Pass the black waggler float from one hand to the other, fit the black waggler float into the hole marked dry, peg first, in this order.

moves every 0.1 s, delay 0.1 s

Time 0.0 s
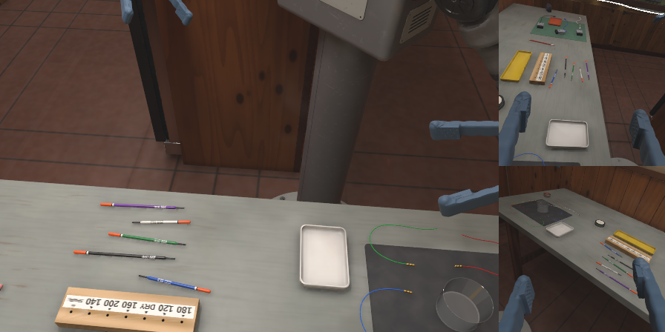C548 R452617455541537417423466446124e455567583 L563611347411542518519498598124e647644387

hold
R499501496501501499500 L498501500
R498503491502502498492 L494503500500500500494
R495508479504504496500 L485506500500500499500
R492513465507506494484 L476510500500500498493
R488519452510509491500 L464515500499499497500
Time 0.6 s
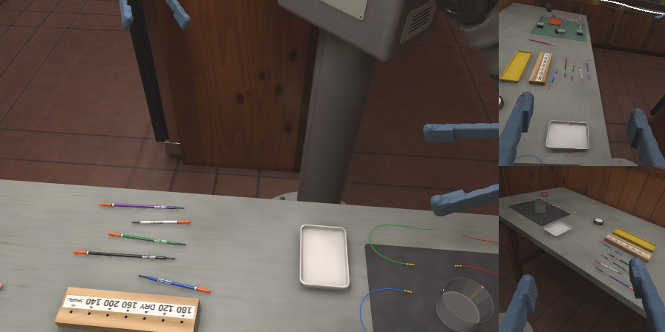C548 R451618451540538417421469447111e453570582 L560613347411542518519498598113e646644387

R485522442512512488491 L453520499499499497492
R483523437513515487500 L444524499499499496500e477510485
R483524434513516486491 L438527499499499496491
R484525434513517486500 L435528500499498496500
R484525436513517485491e475535439 L434529500499498496490
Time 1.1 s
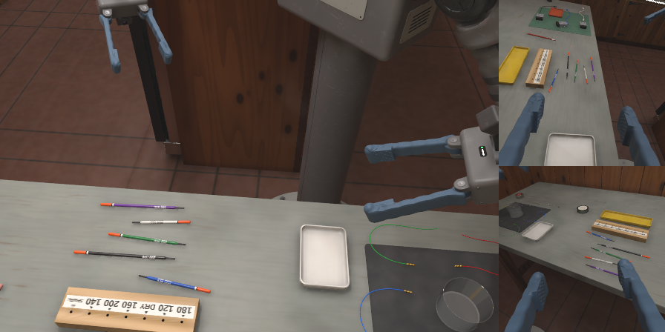C548 R444628427534545418409493458090e439595565 L539622347414547518519498598094e639647381

R485525439512518485500 L434529500499498497500
R485525441512518485492 L435530500498498497489e463511483
R486525444512518486500 L435531500498498497500e459512486
R486525447512518486491 L435532500499498497488e456512488
R487524450512518486500 L435533499499498497500e455512490
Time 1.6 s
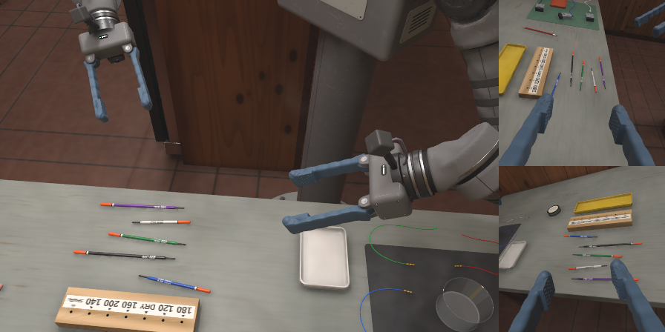C548 R438638402526552419404520482068e429608541 L512634348416552515517498599068e625650374

R488524453511519485491 L436534499499498497486e453512493
R488523456511519485500 L436535499499498497500
R489523458511519486492 L437536500499498498483
R489523461511519486500 L438538500499497498500
R490522463511519486492 L439540500499497498481e452512510
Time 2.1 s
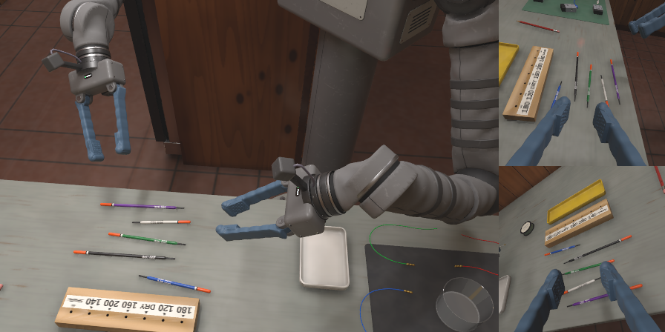C548 R433648383518560422410541511047e427613519 L486648348418556513515499599030e605655371

R490521466511519487500 L442542500499497499500e454512514
R491521469511520487492 L447544500499497499500e457512517
R492520471511520488500 L457543500499497499500e466510519
R493520474511520488492 L467540500499497499500e476508516
R493519476512520488500 L479534500499497500500e488505511
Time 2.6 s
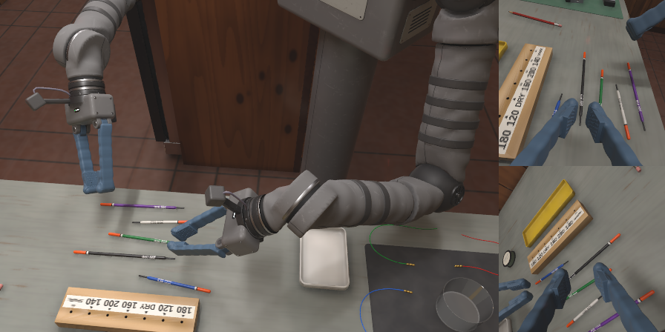C548 R429656370510568428426554541026e428616502 L464665349419557510512499599012e587659376

R494518479512520488491 L488525500e496504508
R495518481512520489500 L495516499
R496518483512520489500
R496516485512520490500
R496516487513520491500
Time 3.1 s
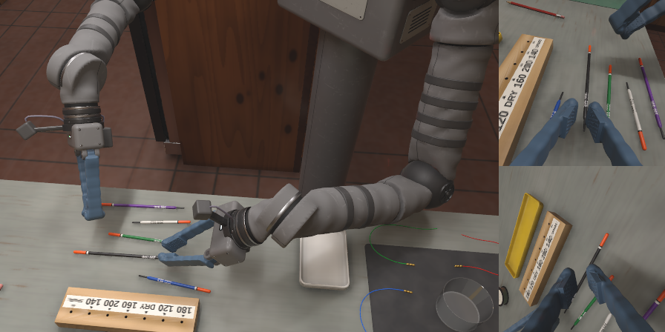C548 R426664361504578438452556567014e431615486 L459674349418557508509500600012e584661379

R497516490513520491500
R497515491513520492500
R497514494514520492500
R498513495514520493500
R499512497514519493500
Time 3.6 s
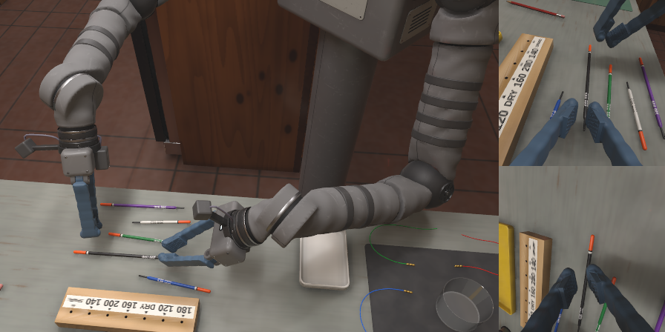C548 R424671357499589455484545588014e437611469 L459674349418557508509500600012e584661379

R500512499513518494500
R500509500511515496500
R500507500509511497500
hold
R499502501503503499500
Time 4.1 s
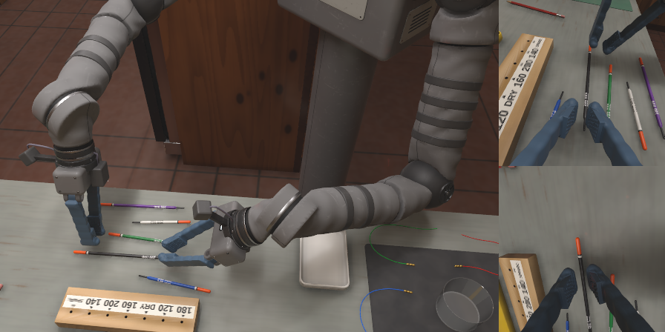C548 R424674357498595468504532595014e441608460 L460674349418557508509500600012e584661379

R500501501
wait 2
L499503499
L498506498500499500500
L497510498
L497514498
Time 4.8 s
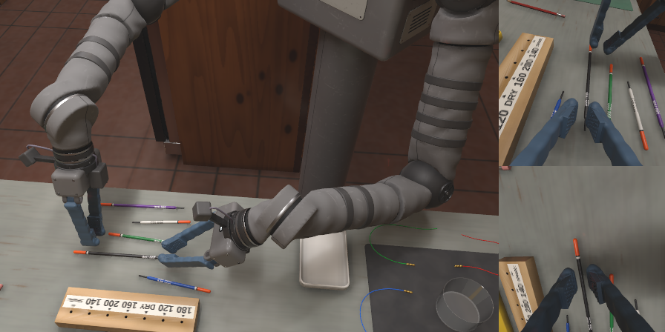C548 R424675357498595469506531595014e442607459 L459675348418557508509500600012e584661380

L498514499
L499513499
L500508499
L500505500
hold
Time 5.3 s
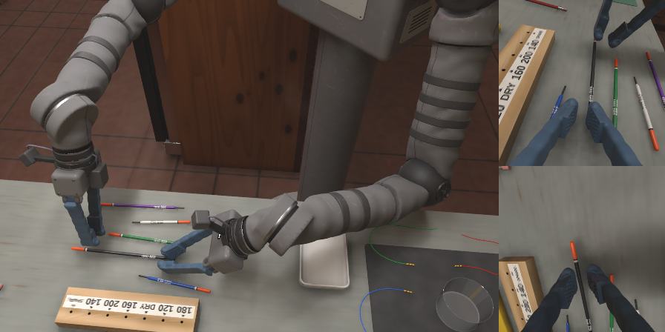C548 R424675357498595469506531595014e442607459 L458679348418557507509500600012e584662381

L500504500
hold
hold
R498504496
R497508493
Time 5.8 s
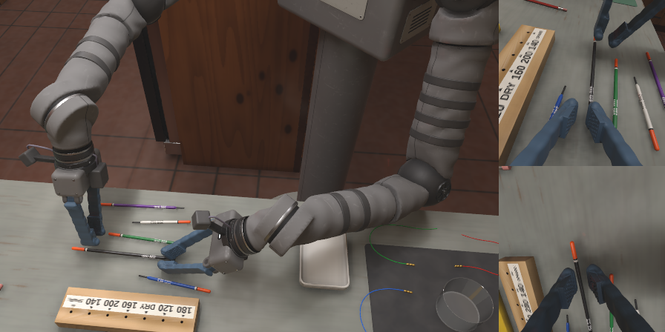C548 R424675357498595469506531595014e442607459 L458679348418557507508500600012e584662381

R496514491
R497518491
R498516493
R499512495
hold
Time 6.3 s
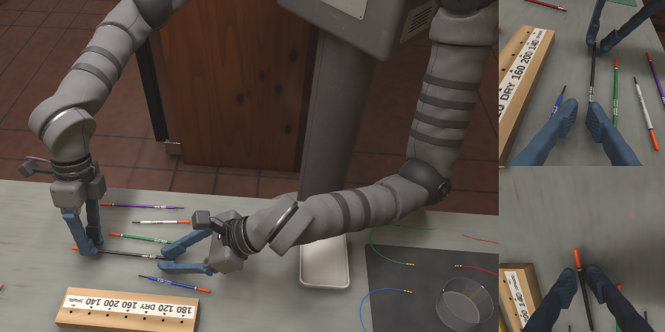C548 R423680354499595469506531595014e447608454 L458679348418557507508500600012e584662381

hold
R500501499
R500500499500500501486
hold
hold
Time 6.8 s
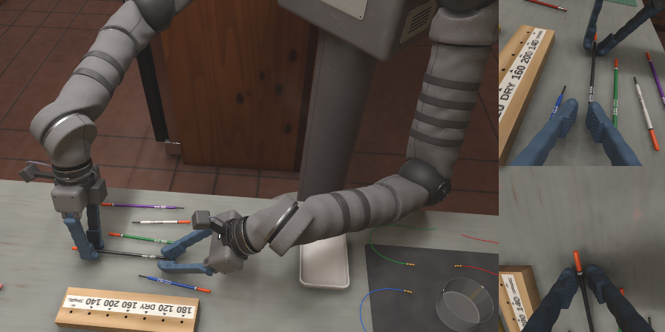C548 R423681353498595469506531595014e448608453 L458679348418557507508500600012e584662381

hold
hold
hold
hold
hold
R500498500499500499500 L507497500
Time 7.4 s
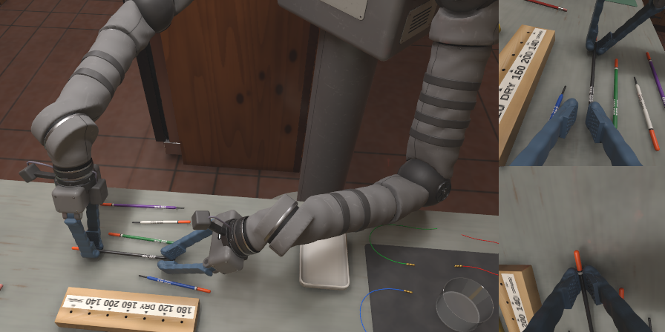C548 R423681353498595469505531595004e448608453 L458679348418557507508500600012e584662381

R500494499498499500500 L513488500501499499500
R500486499495496501500 L518469501507498498500e509495489
R501479499491492502500 L516450503513497497509
R501474499487488504500 L506438506518497496500e495480465
R502471499484486505500 L495433509521496496518e484474460
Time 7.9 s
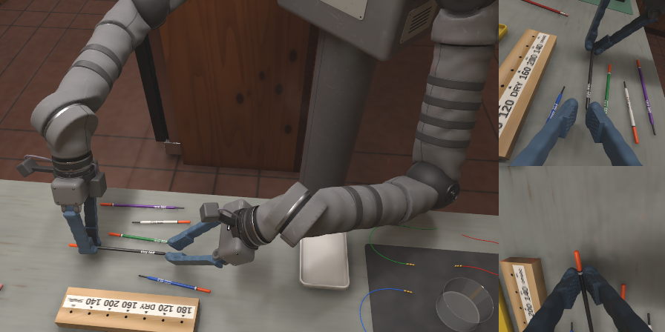C548 R423675353498592461498539592004e443609459 L464666349419558511505488599012e586659376

R502470498483484506500 L482432512522496496500e473469457
R503471498482483507500 L473435513522496496500e464467461
R503471498483482508500 L467444513523496496500
R504470498483482509500 L466456513523496496500
R505470498484482510500 L471472511520497497500
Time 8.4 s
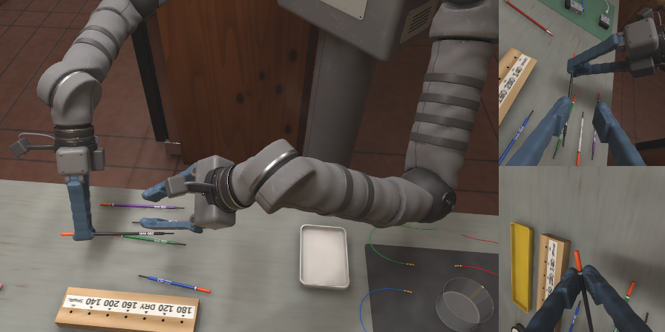C548 R424664352499582442474556579004e436612471 L455643353422558523498461592030e575649363

R506470498485482511500 L479486508514498497500
R506470498486482512500 L489496505508499498500
R508471498487482513500
R508472499488482514500
R509472499489482514500
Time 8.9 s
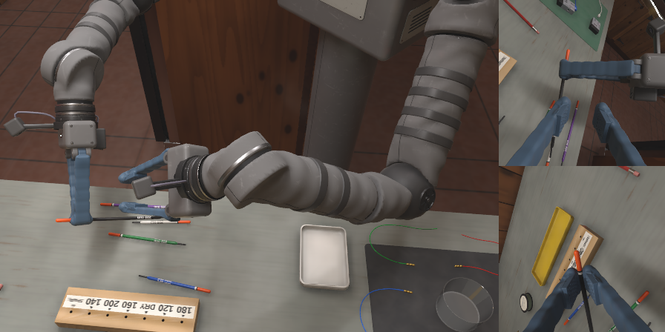C548 R426652351503569428446562557004e433614481 L448638356424557531494447584030e565644362

R509473499490482515500
R510474498491482515500
R511476498492482516500
R512478498493481517500
R512480499494482517500
